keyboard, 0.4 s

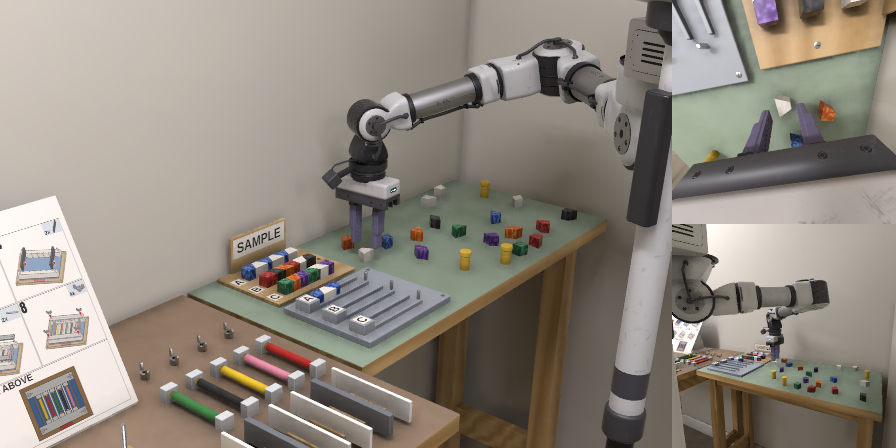R 65 658 1625, 0 100 1, -79 0 61, 35. Base. Camera 701, 0 36 93, 100 -1 0

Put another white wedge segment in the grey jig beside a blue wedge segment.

> f18 w1 e1 x21
